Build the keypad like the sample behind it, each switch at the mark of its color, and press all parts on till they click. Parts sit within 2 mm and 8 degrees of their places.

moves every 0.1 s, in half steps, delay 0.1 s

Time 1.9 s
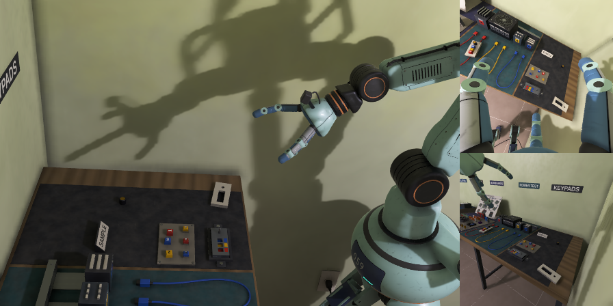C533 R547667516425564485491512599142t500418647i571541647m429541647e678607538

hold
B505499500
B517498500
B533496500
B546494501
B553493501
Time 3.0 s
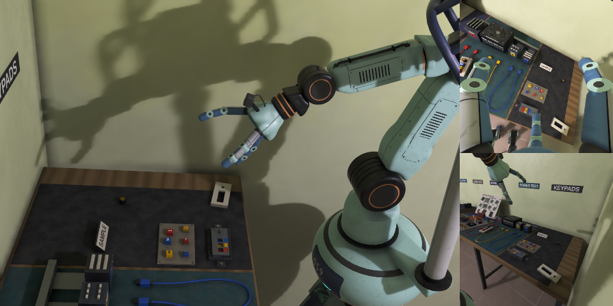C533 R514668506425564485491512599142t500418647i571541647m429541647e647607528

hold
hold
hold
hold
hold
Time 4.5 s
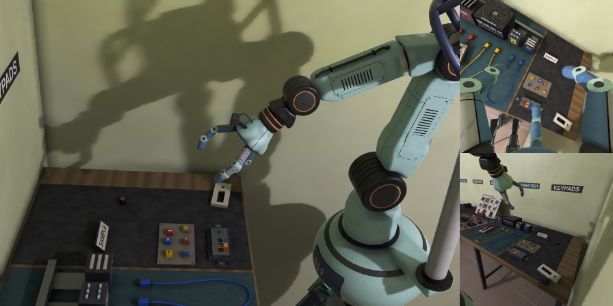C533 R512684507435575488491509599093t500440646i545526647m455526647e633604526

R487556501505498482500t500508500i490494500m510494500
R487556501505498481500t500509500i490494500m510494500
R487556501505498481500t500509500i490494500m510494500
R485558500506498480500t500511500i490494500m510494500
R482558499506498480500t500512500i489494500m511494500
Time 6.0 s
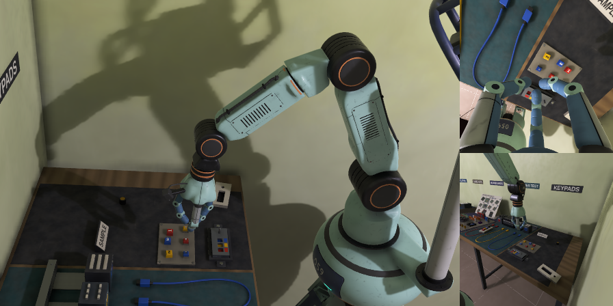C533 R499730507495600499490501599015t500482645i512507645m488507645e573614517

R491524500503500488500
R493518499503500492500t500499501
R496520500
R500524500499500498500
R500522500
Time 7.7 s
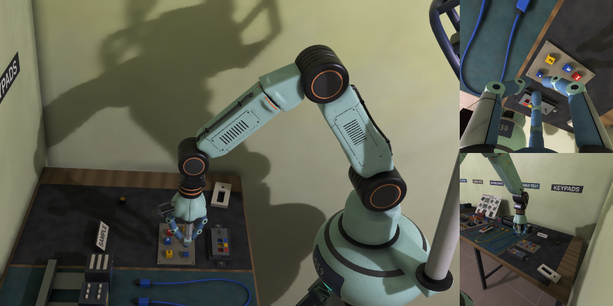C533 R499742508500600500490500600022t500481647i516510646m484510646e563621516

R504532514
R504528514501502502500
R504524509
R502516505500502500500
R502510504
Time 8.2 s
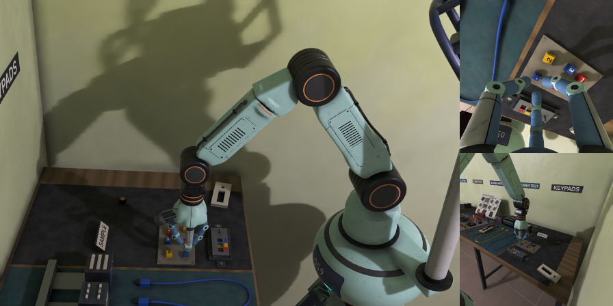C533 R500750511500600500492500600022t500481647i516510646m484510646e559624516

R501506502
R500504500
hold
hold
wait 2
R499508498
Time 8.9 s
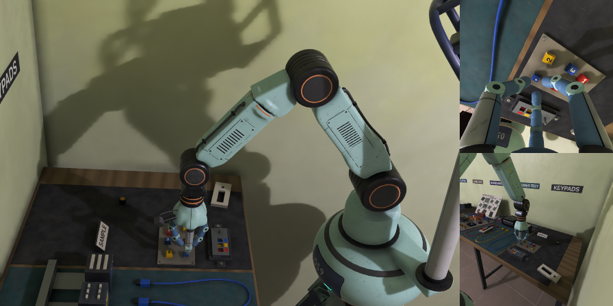C533 R500750511500600500492500600022t500481647i516510646m484510646e559624516

R499516498
R497520499
R500520500
R500516500
R500512500
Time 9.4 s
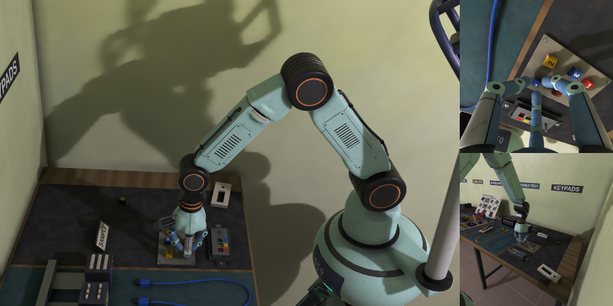C533 R500755511500600500492500600022t500481647i516510646m484510646e556626516

R500510500
R500506500
hold
Rt500505500i496498500m504498500
hold
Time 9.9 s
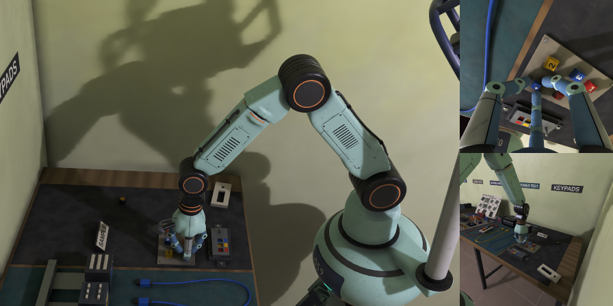C533 R499756511500600500492500600018t500483647i515509647m485509647e555627515

Rt500505500i496497500m504497500
Rt500505500i496497500m504497500
Rt500501499i499499499m501499499
Rt500501498i498499498m502499498
hold
Rt500501499
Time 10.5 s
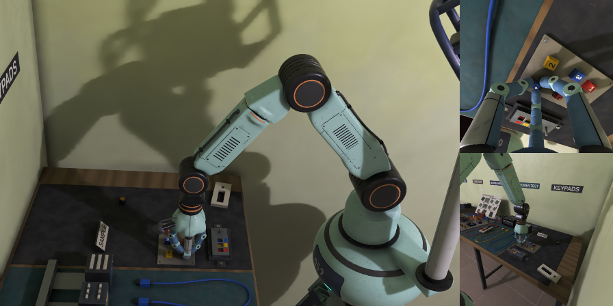C533 R499756511500600500492500600014t500486646i513508646m486508646e555627516

hold
hold
hold
R500498500t500501500
R500496500
R500494500
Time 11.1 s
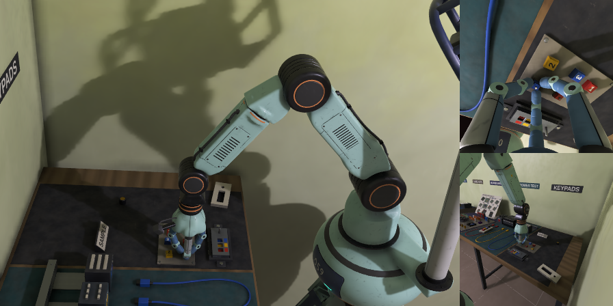C533 R499756511500600500492500600015t500485646i513508646m486508646e556627516

R500480500
R503466503
R518462512
R537464525
R561478543
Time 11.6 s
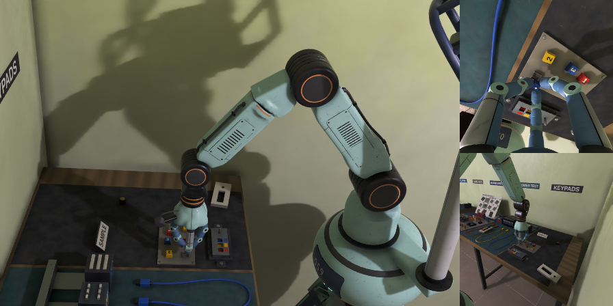C533 R502749513500600500492500600015t500485646i513508646m487508646e563621517

R579494555
R575504552
R560508541
R538510527
R519512513
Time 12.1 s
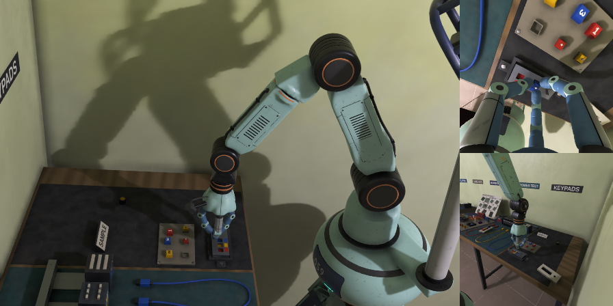C533 R521748526500600500492500600015t500485646i513508646m487508646e572615522

R507512506
R503508501
hold
R500502500
hold
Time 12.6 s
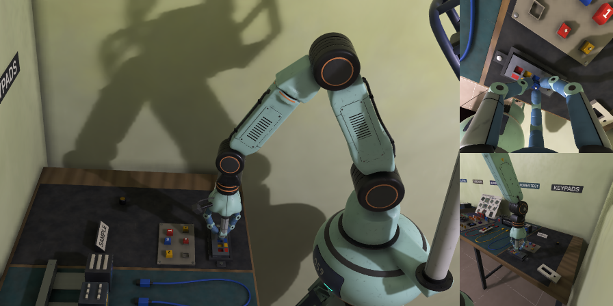C533 R522750526500600500492500600015t500485646i513508646m487508646e571615522

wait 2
R499504498
R499508498499500503500
R500510500
R502510499
R502508499
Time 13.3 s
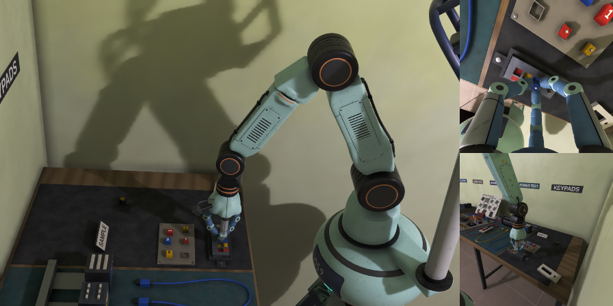C533 R522752526499600499492500600015t500485646i513508646m487508646e569616522

R500508500
R500506500
R500504500
R500502500
Ri498500500
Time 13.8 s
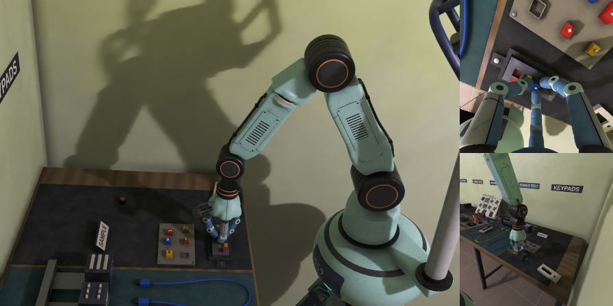C533 R522754526499600499492500600015t500485646i513508646m487508646e568617522

Rt500501500i499500500m501500500
Rt500499500i501500500m499501500
Rt500497500i502501500m498501500
hold
hold
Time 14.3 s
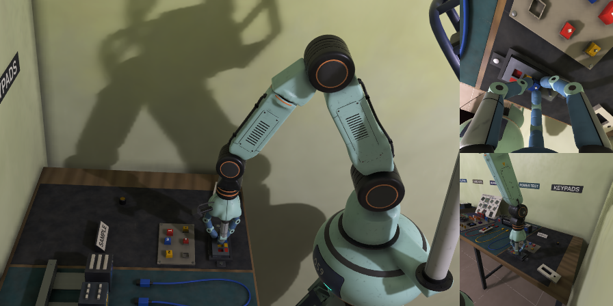C533 R522754526499600499492500600018t500483646i515508647m485509646e568617522

Rt500497500i502501500m498501500
Rt500497500i502501500m498501500
Ri502501500
hold
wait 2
R500494500
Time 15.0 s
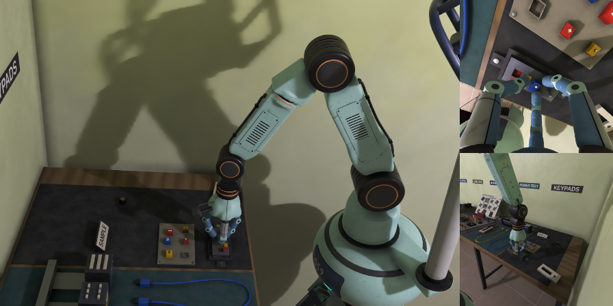C533 R522754526499600499492500600024t500480646i518510647m483510646e568617522

R500490500t500505500i496498500m504498500
R500488500
R499488498t500505500i495497500m504498500
R499490498t500505500i495497500m504498500
R501494497501500497500t500505500i495497500m504498500
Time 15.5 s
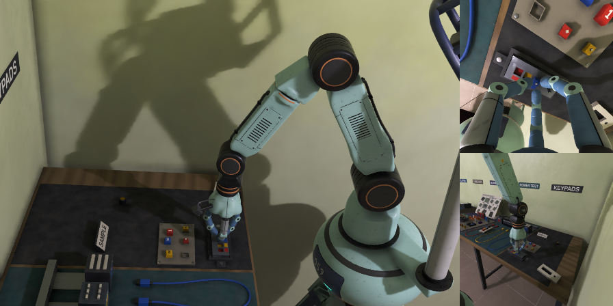C533 R522751526499600499492500600013t500486647i513507647m487507646e571615522

Rt500505500i495497500m504498500
Rt500505500i495497500m504497500
Rt500505500i495497500m504497500
R500504500t500505500i495497500m504497500
R500508500i496498499m505497500
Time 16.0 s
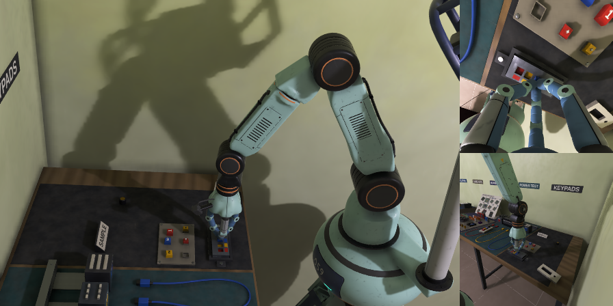C533 R522751526500600500492500600000t500493648i507504648m492504647e570616522

R500512500t500504498i494496496m505497497
R500514500t500506497i492495495m506496496
R502516499i493495496m506497496
R502520499
R502524499m504497498
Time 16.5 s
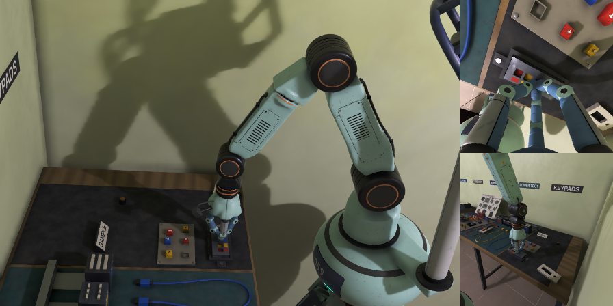C533 R522753526499600500492500600000t500493647i504503646m494503646e569617522

R502526499t500505497i496496498
R502528499t500508496i493495496m507496497
hold
hold
R501506497
R499484498t500506498i494497498m506498498
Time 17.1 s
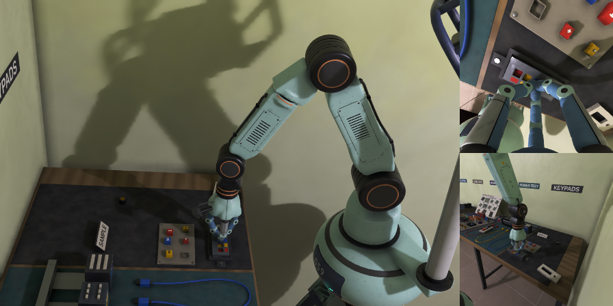C533 R522753526500600500492500600000t500493647i504503646m495502645e569617522

R483466505t500502499i498498499m502499499
R462460517t500494499i506502499m494504500
R431474528500502500500t500488499i511505500m489507500
R411492537i510506500
R413500536502502499500
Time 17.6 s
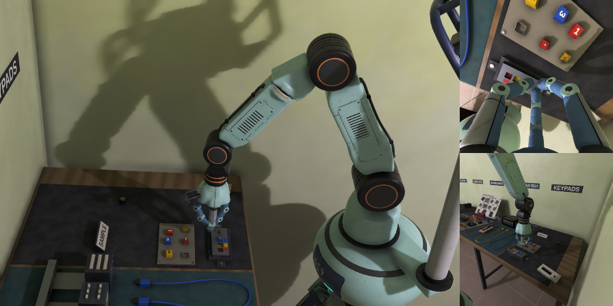C533 R506746532500600500493500600019t500482647i514508646m485508646e566618524

R434500529i504502501m497502501
R460506518
R478512510
R491510504
R498506501
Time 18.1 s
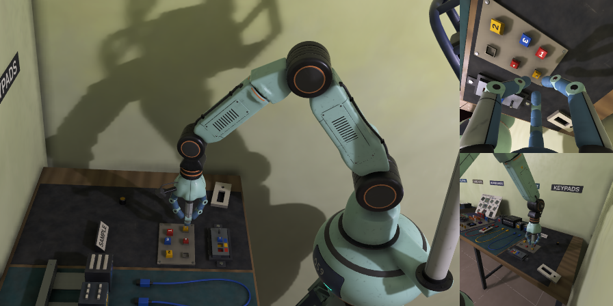C533 R498748536501600501494499600023t500480647i517509647m483509647e558624526

R500504500
hold
hold
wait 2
R500508500
R502516499498500501500
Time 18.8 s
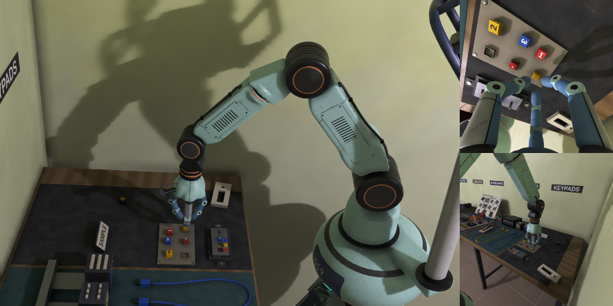C533 R498749536500600501494499600023t500480647i517509647m483509647e558624526

R502520499
R502520499500498500500
R500520500500498500500
R500520500
R500518500
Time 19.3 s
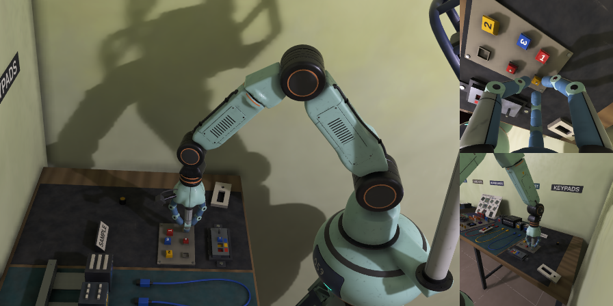C533 R498755536500600500493500600023t500480647i517509647m483509647e555627527

R500514500
R500508500
R500504500
R500502500
Rt500506500i495497500m505498500
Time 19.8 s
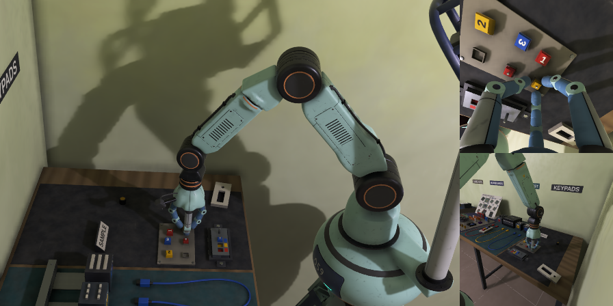C533 R498756536500600500493500600023t500480647i517509647m483509647e554628527

hold
Rt500506500i495497500m505497500
Rt500506500i499500500m505497500
Rt500502499i496498498m503498499
Rm502499498
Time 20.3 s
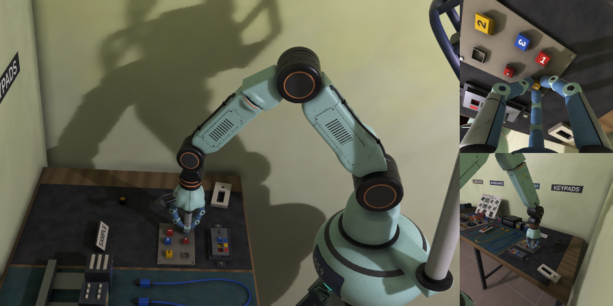C533 R498756536500600500493500600014t500487648i514508648m487507648e554628527

hold
hold
hold
Ri497499499
Rt500501500i499500500m501500500
Rt500499500i501501500m499501500
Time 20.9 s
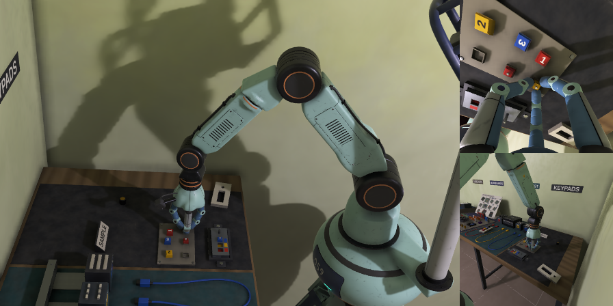C533 R498756536500600500493500600014t500486647i514507647m487508647e554628527

Rt500497500i503502500m497502500
Rt500496500
Rm498501500
hold
Ri500500499
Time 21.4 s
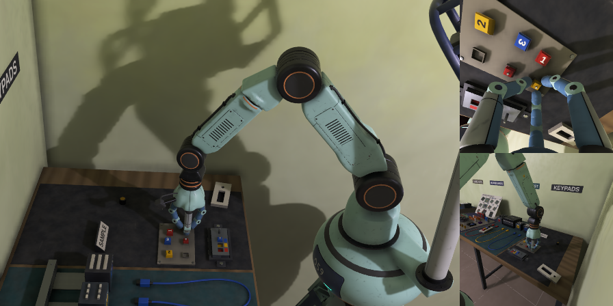C533 R498756536500600500493500600021t500482647i517509647m484509647e554628527

Ri499500500
R500502500i499500500
Rt500506500i495497500m505497500
R500502500i494497500
Rt500507499i499499499m505497499
Rt500503498i496498498m503499498
Rt500503498m503499498
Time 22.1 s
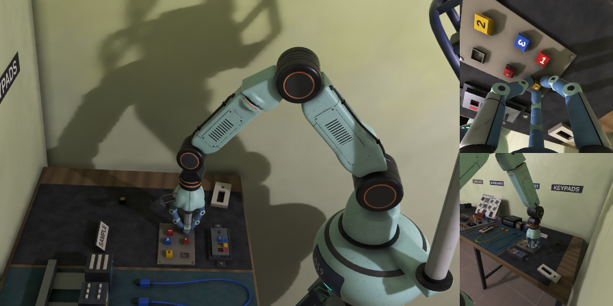C533 R498757536500600500493500600015t500486648i515508648m487508647e554628527

hold
Rm502499499
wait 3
R500498500
hold
R500494500
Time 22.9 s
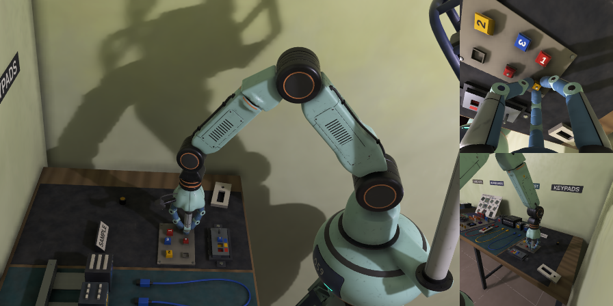C533 R498757536500600500493500600014t500486647i514508647m487507647e554628527

R501478502
R504464498
R519458489
R540464476
R567478459
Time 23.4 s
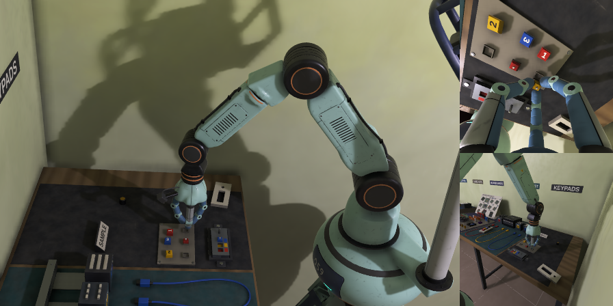C533 R502748533500600500493500600014t500487647i514508647m487508647e561622525

R588494446
R585502450
R569506459
R543512474
R521514489
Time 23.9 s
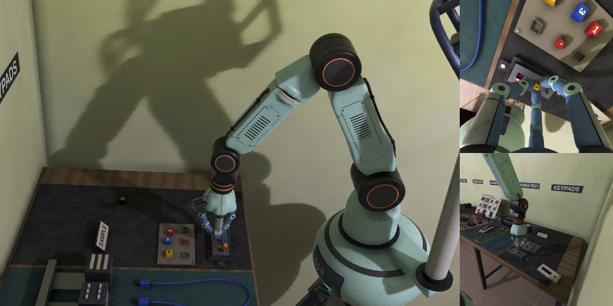C533 R521748522499600500493500600014t500487647i514508647m487508647e572615520

R509510496
R504506498
R499504498
hold
hold
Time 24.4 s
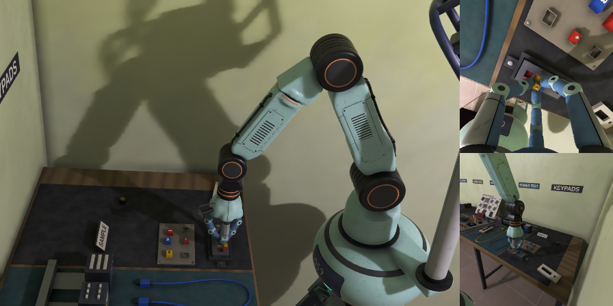C533 R523750521500600500493500600014t500487647i514508647m487508647e571615520

hold
hold
R500506500
R498512501501500502500
R498512501
R501510502
